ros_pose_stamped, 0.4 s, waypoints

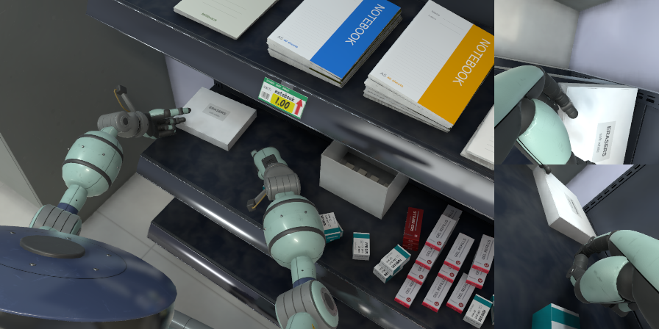R 702 97 20, 36 5 -93, 60 75 28, 0, tips 33 78 95, 29 110 121, 6 40 64, -10 38 59. L 743 374 67, 76 -63 -17, -18 -45 88, 39, tips 15 -9 124, 15 -82 126, 6 -44 74, -10 -40 66. Camera -107 -348 1250, 52 33 -79, 47 -88 -6
right_pose: {position: {x: 0.7016, y: 0.0971, z: 0.0200}, orientation: {x: 0.343, y: 0.921, z: 0.089, w: 0.164}}
right_gripper: {position: 0.0000}
right_thumb: {thumb_x: 0.0331, thumb_y: 0.0783, thumb_z: 0.0949}
right_index: {index_x: 0.0288, index_y: 0.1098, index_z: 0.1213}
right_middle: {middle_x: 0.0056, middle_y: 0.0402, middle_z: 0.0637}
right_ring: {ring_x: -0.0103, ring_y: 0.0379, ring_z: 0.0588}
left_pose: {position: {x: 0.7428, y: 0.3743, z: 0.0672}, orientation: {x: 0.750, y: 0.153, z: 0.403, w: 0.501}}
left_gripper: {position: 0.0390}
left_thumb: {thumb_x: 0.0148, thumb_y: -0.0090, thumb_z: 0.1245}
left_index: {index_x: 0.0151, index_y: -0.0822, index_z: 0.1258}
left_middle: {middle_x: 0.0063, middle_y: -0.0438, middle_z: 0.0744}
left_ring: {ring_x: -0.0102, ring_y: -0.0401, ring_z: 0.0660}

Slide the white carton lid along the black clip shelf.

right_pose: {position: {x: 0.7021, y: 0.0974, z: 0.0188}, orientation: {x: 0.343, y: 0.921, z: 0.088, w: 0.163}}
right_thumb: {thumb_x: 0.0330, thumb_y: 0.0785, thumb_z: 0.0952}
right_index: {index_x: 0.0288, index_y: 0.1098, index_z: 0.1212}
right_middle: {middle_x: 0.0056, middle_y: 0.0402, middle_z: 0.0636}
right_ring: {ring_x: -0.0103, ring_y: 0.0379, ring_z: 0.0587}
left_pose: {position: {x: 0.7470, y: 0.3811, z: 0.0829}, orientation: {x: 0.739, y: 0.176, z: 0.410, w: 0.505}}
left_gripper: {position: 0.0604}
left_thumb: {thumb_x: 0.0148, thumb_y: 0.0003, thumb_z: 0.1245}
left_index: {index_x: 0.0153, index_y: -0.1116, index_z: 0.1204}
left_middle: {middle_x: 0.0063, middle_y: -0.0437, middle_z: 0.0744}
left_ring: {ring_x: -0.0102, ring_y: -0.0406, ring_z: 0.0658}
